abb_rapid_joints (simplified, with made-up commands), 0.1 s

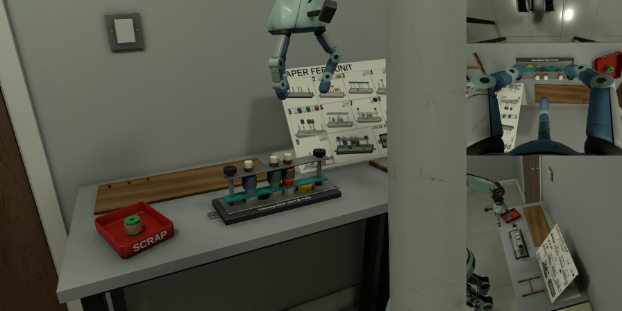R joints -12 -8 125 -2 55 -45, 311 62 270, 0 -1 -100, 52 85 -1, 75, tips 0 -46 147, 39 23 147, -39 23 147. Torso joints 271. Base. Camera -199 371 357, 89 -31 -34, -36 -93 -7
MoveAbsJ [-11.7,-7.5,125.0,-2.5,54.9,-45.5], v10, fine, tool0;
g_MoveTo 74.7;
Set_thumb [0.0,-45.5,146.8];
Set_index [39.4,22.7,146.7];
Set_middle [-39.0,22.5,146.5];
Set_torso [271.2];
Set_base [0.0,0.0,0.0];

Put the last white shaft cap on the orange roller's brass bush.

Stop;
